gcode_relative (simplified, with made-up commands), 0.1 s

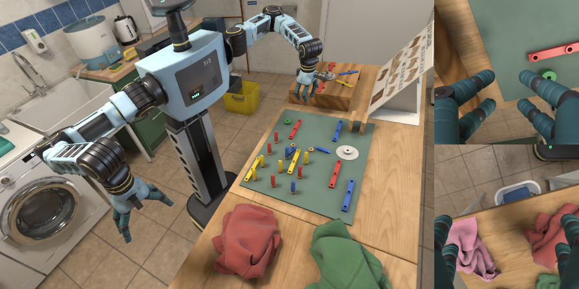R 361 -440 258, 0 0 -100, 0 100 0, 112, tips 19 -66 131, 19 66 131, -19 66 131, -19 -66 131. L 312 390 127, -5 2 -100, -1 -100 -2, 25, tips 19 21 131, 19 -20 131, -19 -20 131, -19 20 131. Base. Camera 796 -450 776, -62 40 -68, 67 71 -19

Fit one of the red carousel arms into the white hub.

T2 G91 G1 X4.2 Y-15.8 Z-3.0 A-0.7 B-0.3 C-9.9 S25.0
